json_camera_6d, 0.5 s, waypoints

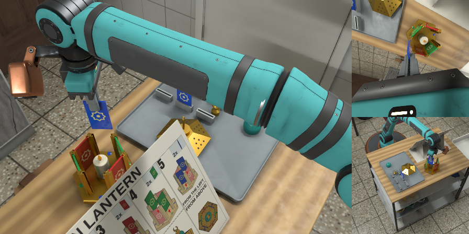R -181 -29 757, 2 64 77, -4 77 -64, 3. Base. Camera 1581, -2 -64 -77
{"arm": {"position": [-0.181, -0.029, 0.757], "rotation": [0.999, 0.017, -0.039, -0.038, 0.769, -0.638], "gripper": 0.003}, "base": [0.000, 0.000, 0.000]}

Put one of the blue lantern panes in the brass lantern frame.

{"arm": {"position": [-0.183, -0.022, 0.756], "rotation": [0.999, 0.015, -0.037, -0.035, 0.767, -0.640], "gripper": 0.000}, "base": [0.000, 0.000, 0.000]}
